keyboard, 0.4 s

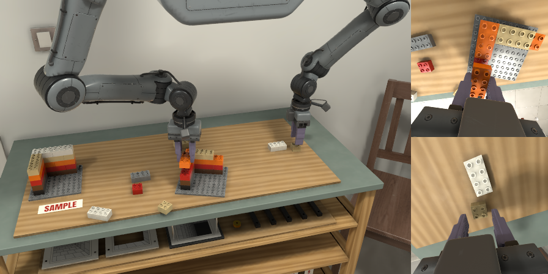R 332 727 1237, 0 100 0, -7 0 100, 46. L -68 661 1014, 0 100 0, 99 0 -12, 31. Base. Camera 787, -1 50 86, 100 1 0

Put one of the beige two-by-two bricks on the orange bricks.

R> f23 q1 L> f22 w5 x30
